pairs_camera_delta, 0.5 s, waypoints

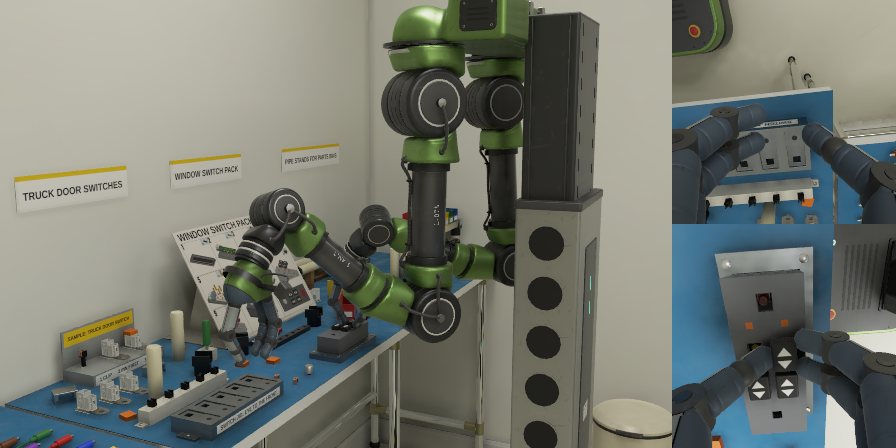R 36 222 1710, 4 99 15, 90 3 -44, 14, tips 0 -16 145, 12 16 146, -12 15 146. L -141 210 1212, 1 99 16, -64 13 -76, 26, tips 0 22 146, 12 -21 147, -12 -21 146. Base. Camera 545, -1 -99 -16

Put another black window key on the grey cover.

R: position x=+0 y=+1 z=+0 grip=+11 thumb thumb_x=+0 thumb_y=-6 thumb_z=+0 index index_x=+0 index_y=+4 index_z=+0 middle middle_x=+0 middle_y=+6 middle_z=+0 | L: position x=+0 y=+0 z=+0 grip=+1 thumb thumb_x=+0 thumb_y=+0 thumb_z=+0 index index_x=+0 index_y=+0 index_z=+0 middle middle_x=+0 middle_y=+0 middle_z=+0 | base forward=+0 left=+0 turn_left=+0.0
